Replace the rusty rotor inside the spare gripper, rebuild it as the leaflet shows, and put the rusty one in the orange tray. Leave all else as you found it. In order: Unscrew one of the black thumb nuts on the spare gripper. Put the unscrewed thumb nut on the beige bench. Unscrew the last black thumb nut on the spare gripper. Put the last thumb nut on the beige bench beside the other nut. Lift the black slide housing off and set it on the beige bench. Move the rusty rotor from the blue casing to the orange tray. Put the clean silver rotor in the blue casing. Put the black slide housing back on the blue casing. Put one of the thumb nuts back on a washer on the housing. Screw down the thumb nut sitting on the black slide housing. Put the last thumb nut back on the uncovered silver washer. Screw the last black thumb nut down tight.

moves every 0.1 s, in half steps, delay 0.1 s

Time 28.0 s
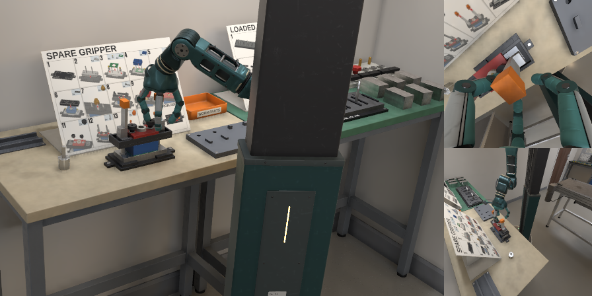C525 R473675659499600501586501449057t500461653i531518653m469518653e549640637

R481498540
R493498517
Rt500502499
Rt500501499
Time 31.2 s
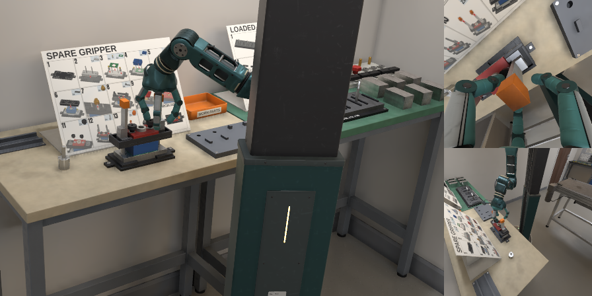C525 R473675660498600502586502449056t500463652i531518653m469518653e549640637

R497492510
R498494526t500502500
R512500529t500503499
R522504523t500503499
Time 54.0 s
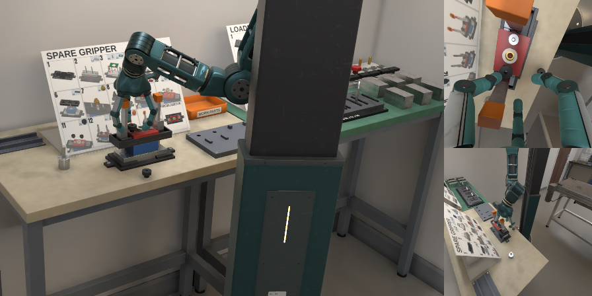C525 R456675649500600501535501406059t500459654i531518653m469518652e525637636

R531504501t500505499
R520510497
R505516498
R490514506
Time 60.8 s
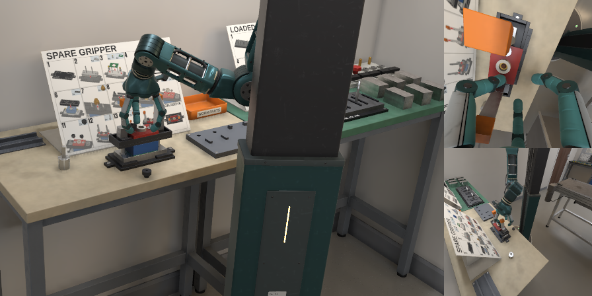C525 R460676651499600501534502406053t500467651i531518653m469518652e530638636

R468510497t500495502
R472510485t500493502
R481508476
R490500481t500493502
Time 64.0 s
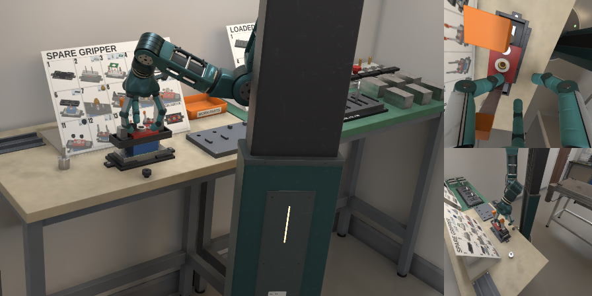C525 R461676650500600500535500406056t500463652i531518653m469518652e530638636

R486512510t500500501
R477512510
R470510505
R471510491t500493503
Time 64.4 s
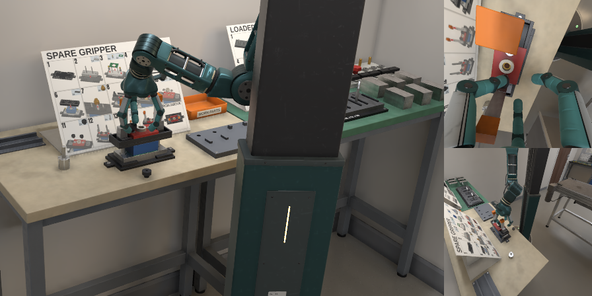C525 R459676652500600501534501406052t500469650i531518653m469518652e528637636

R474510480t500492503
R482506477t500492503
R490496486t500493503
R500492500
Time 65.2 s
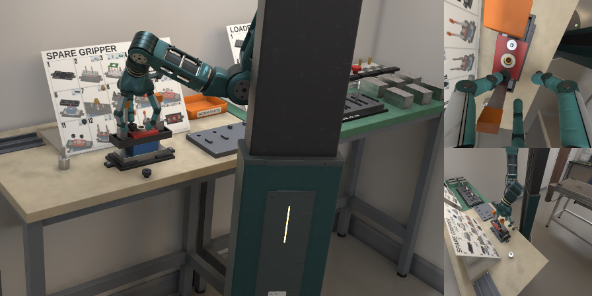C525 R459675650500600500535500406057t500462653i531518653m469518652e528638636

R513514496
R496516503
R486514510
R477512510
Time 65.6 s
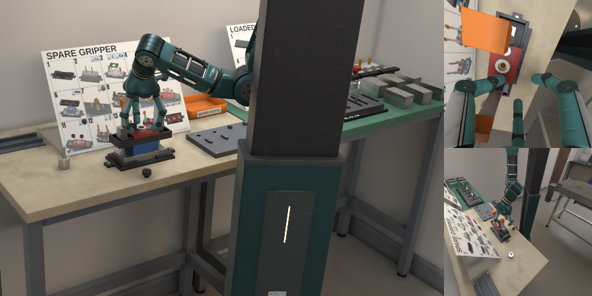C525 R460676651500600501534501406053t500468651i531518653m469518652e529638636

R469510504
R468510492t500493503
R476510481t500492503
R484504478t500491504
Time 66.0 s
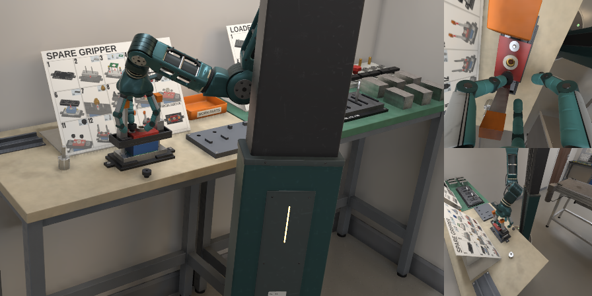C525 R456676651500600502534502406053t500468651i531518653m469518652e526637636

R491496486t500492503
R491492500
R490494515
R493496519t500503499
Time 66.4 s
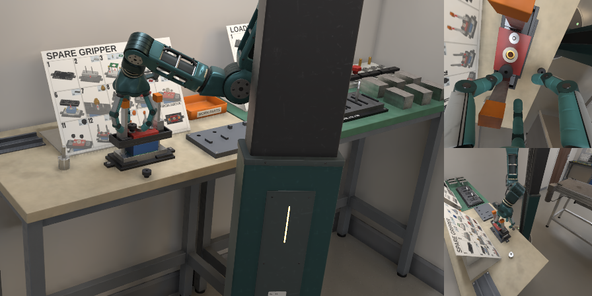C525 R454675649500600501535501406059t500459654i531518653m469518652e524636635

Rt500504499
Rt500504499
hold
R498500499
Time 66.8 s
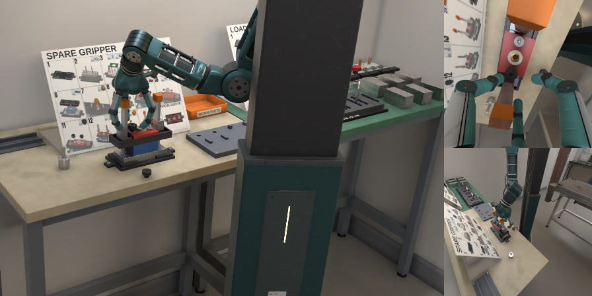C525 R454674651500600500535500406056t500463653i531518653m469518652e523636636

hold
hold
R499500502
hold
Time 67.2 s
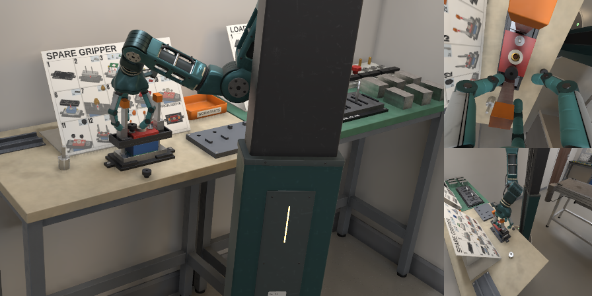C525 R453675651500600500535500406056t500464653i531518653m469518652e523636636

R498500499
hold
hold
R530504495
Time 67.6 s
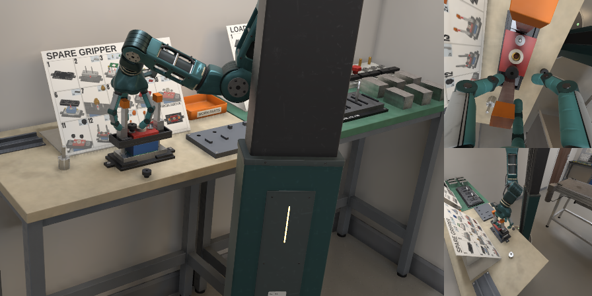C525 R453674651500600500535500406056t500464653i531518653m469518652e522636636

R555506490
R544512494
R516516499
R496516507
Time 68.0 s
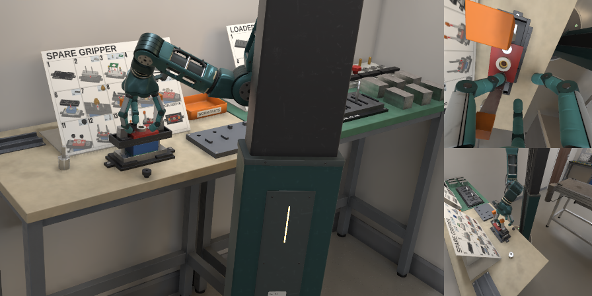C525 R460676650499600501535501406056t500464653i531518653m469518652e530638636

R486516513
R477514510
R470512498t500494502
R472512485t500492503
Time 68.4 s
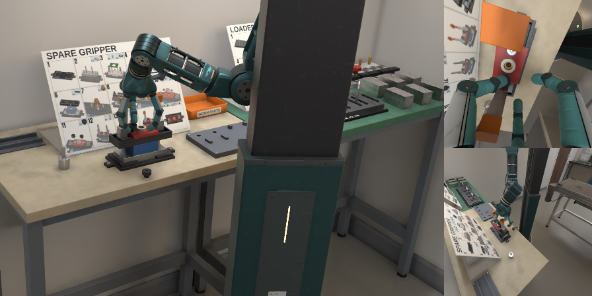C525 R458676652500600502534502406052t500470650i531518653m469518652e528637636

R478510477t500491503
R486502484t500491503
R493494492
R505494507
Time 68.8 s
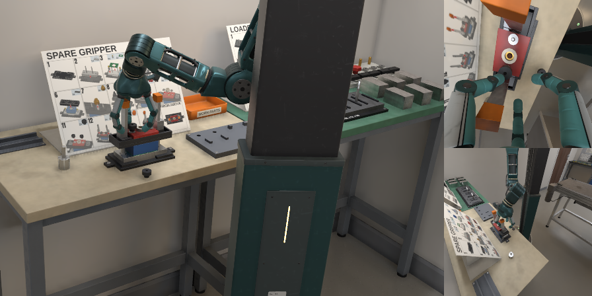C525 R455675648500600502534502406057t500462653i531518653m469518652e524636635

R519496516t500499500
R531500509t500503499
R532502499t500504499
R521510495
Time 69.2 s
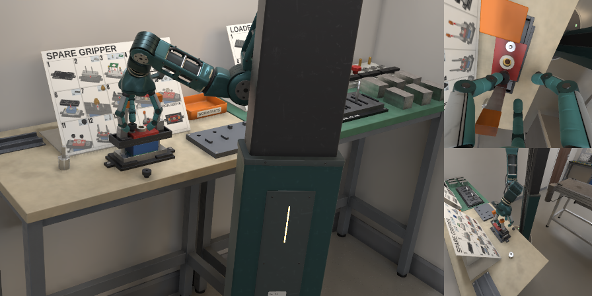C525 R459675650500600500535500406058t500461653i531518653m469518652e527637636

R503516499
R490516506t500501500
R483514511
R474514507
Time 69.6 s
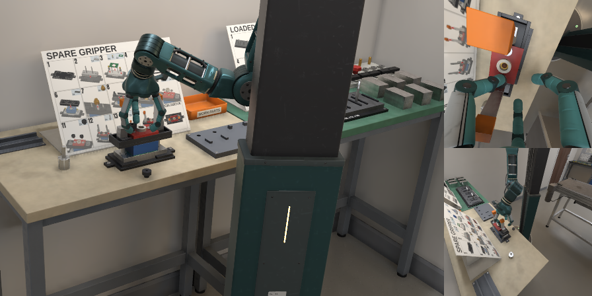C525 R460676651500600502534502406054t500467651i531518653m469518652e529638636

R468512497
R470512484t500494502
R478510477t500493503
R487502482t500493503
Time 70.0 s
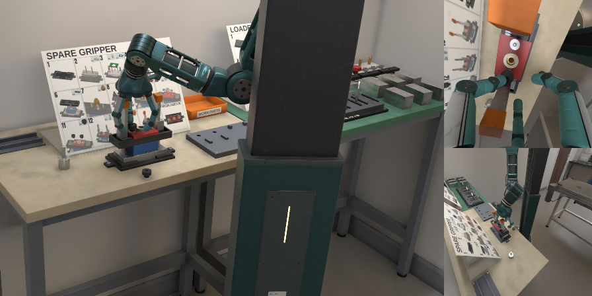C525 R456676650500600502534502406054t500467651i531518653m469518652e525637636

R495494493t500494503
R506494505
R519496515t500499500
R529500509t500502499
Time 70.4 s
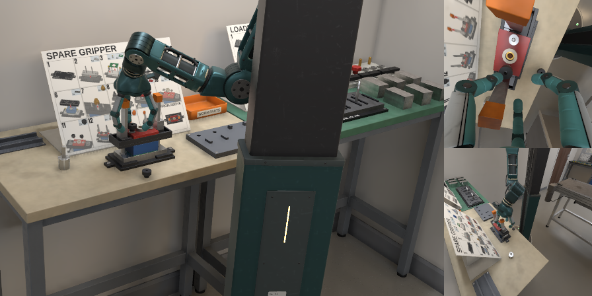C525 R456675650500600501535500406058t500460654i531518653m469518652e526637636

R530502500t500503499
R520510497
R505516498
R493516505
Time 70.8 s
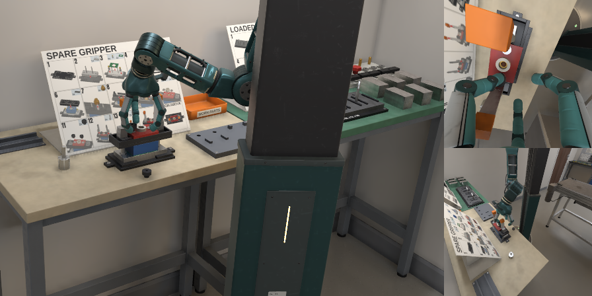C525 R460675650499600501535501406056t500463653i531518653m469518652e529638636

R485516512t500501500
R476514508
R468512497t500495502
R470512484t500494502
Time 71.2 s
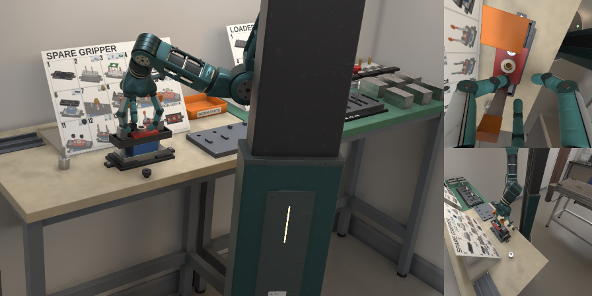C525 R458676652499600502534502406053t500469651i531518653m469518652e528637636

R478510477t500493502
R488502480t500493503
R493492492t500493503
R491492509
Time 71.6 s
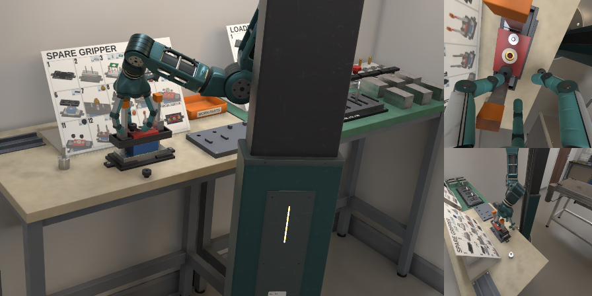C525 R455675648500600502534501406056t500463653i531518653m469518652e524636635

R490496520t500499500
R494498515t500503499
hold
Rt500503499
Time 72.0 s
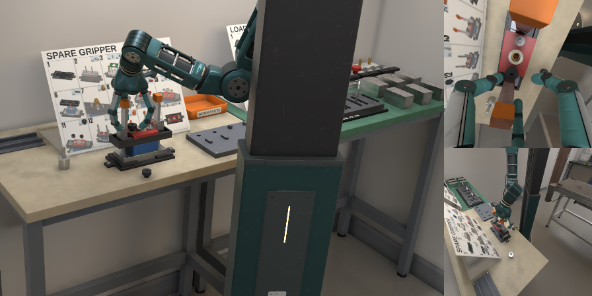C525 R453675651500600500535500406057t500462653i531518653m469518652e523636636

hold
hold
hold
R528504494
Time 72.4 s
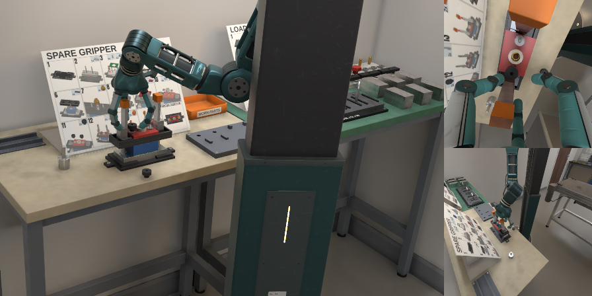C525 R453674651500600500535500406056t500464652i531518653m469518652e523636636

R552506491
R542512493
R516516499
R496516507
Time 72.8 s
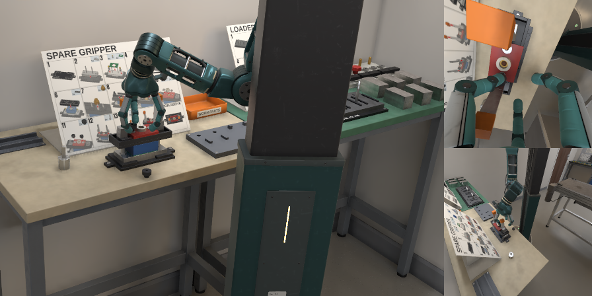C525 R460675650499600501535501406056t500463652i531518653m469518652e529638636

R486514513
R477514509
R471512499t500495502
R473512486t500493503
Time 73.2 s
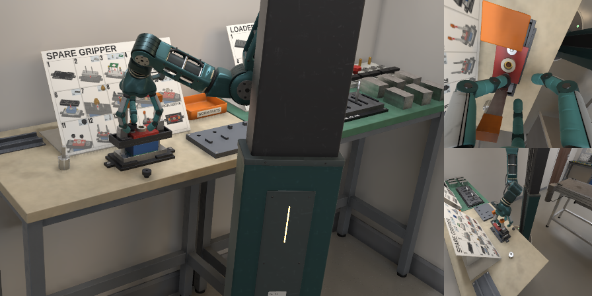C525 R457676651500600502534502406052t500469650i531518653m469518652e526637636

R478510477t500492503
R484502483t500492504
R491494491t500493503
R505494507t500494502
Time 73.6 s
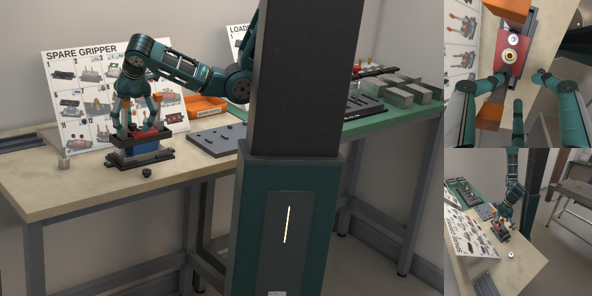C525 R455675648500600502534502406056t500463653i531518653m469518652e524636635

R519498516t500498500
R530500511t500503499
R532502499
R521510495t500504499
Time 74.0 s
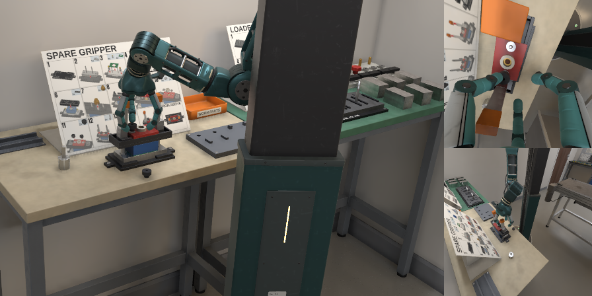C525 R459675650500600500535500406058t500461653i531518653m469518652e527637636

R504516497t500502499
R492516507
R483516511
R474514507
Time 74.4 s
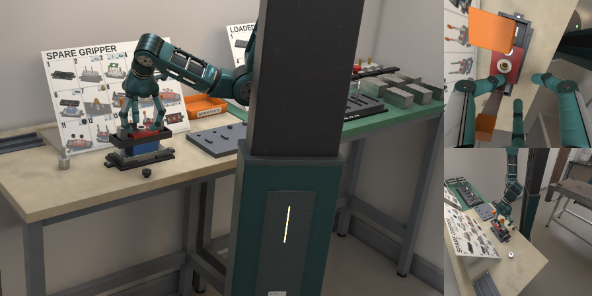C525 R460676651499600502534502406054t500466651i531518653m469518652e529638636

R469512495
R473512483t500495503
R481510476t500494503
R487502482t500494503
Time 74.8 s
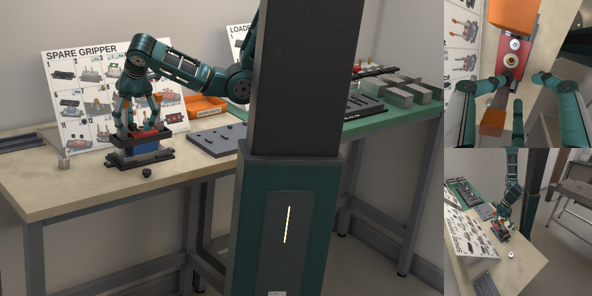C525 R456676650500600502534502406054t500467651i531518653m469518652e525637636

R493494492t500495502
R506494505
R519496515t500499500
R529502509t500502499
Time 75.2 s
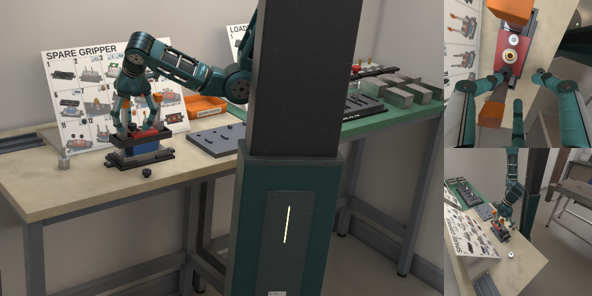C525 R456675649500600501535501406057t500461653i531518653m469518652e524637636

R530504500
R520510497
R505516498
R493516505t500501500
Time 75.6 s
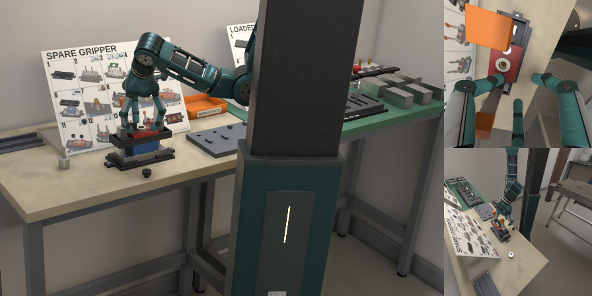C525 R460675650499600501535501406056t500463652i531518653m469518652e529638636

R485514512
R476514508
R468512497t500495502
R470512484t500493503
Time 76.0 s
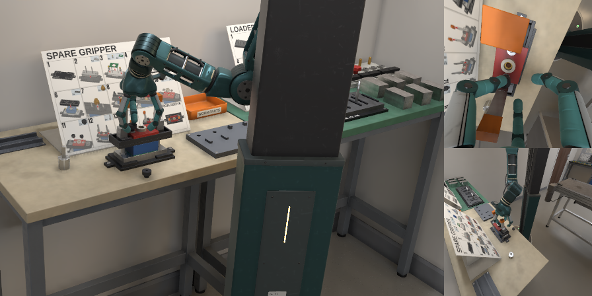C525 R457676652500600502534502406053t500469650i531518653m469518652e526637636

R478510477t500492503
R487502482t500492503
R491494491t500493503
R491494509
